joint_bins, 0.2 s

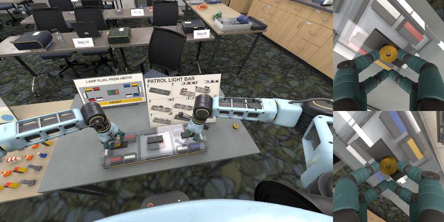R joints 70 54 -95 116 70 -77 102, 392 -187 963, 0 0 -100, 80 -60 0, 22, tips 17 -19 131, 19 19 131, -19 4 126, -19 -6 127. L joints 77 54 -101 113 -106 73 -169, 412 201 963, 0 0 -100, -64 77 0, 22, tips 19 19 131, 19 -19 131, -19 -6 127, -19 6 127. Torso joints 838. Base. Camera 128 -10 1530, 60 -9 -79, -15 -99 0

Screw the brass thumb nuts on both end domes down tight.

128 128 128 128 128 128 128 15 128 128 128 128 128 128 128 128 128 128 128 128 128 128 128 128 128 128 131 16 128 137 131 128 116 134 128 125 130 128 132 130 128 128 128 128
